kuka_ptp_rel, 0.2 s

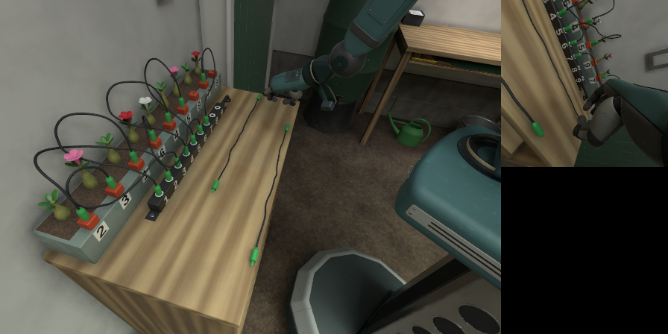R joints -11 24 135 -29 -37, 540 81 935, 36 -30 -88, 77 64 9, 5, tips 17 32 107, 18 62 108, 6 43 74. Torso joints 657. Base. Camera 112 580 1335, 50 -47 -72, -64 -77 6

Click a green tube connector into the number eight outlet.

PTP_REL {A1 1.41, A2 2.72, A3 0.43, A4 2.53, A5 5.86}
